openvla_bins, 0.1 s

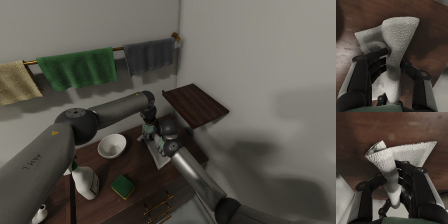R -8 206 760, -6 58 81, -80 45 -39, 11, tips 0 -14 144, 23 10 146, 0 14 146, -23 13 146. L -91 138 834, 0 61 79, 80 -48 37, 17, tips 0 19 143, 23 -17 146, 0 -16 146, -23 -16 146. Base. Head -8 42. Camera 706, 0 -74 -67

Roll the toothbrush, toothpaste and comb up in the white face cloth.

128 124 125 133 130 127 1 128 128 128 128 128 128 128 128 128 128 128 128 129 124 125 131 130 125 3 128 127 128 128 128 128 128 128 128 128 128 128 128 128 128 128 128
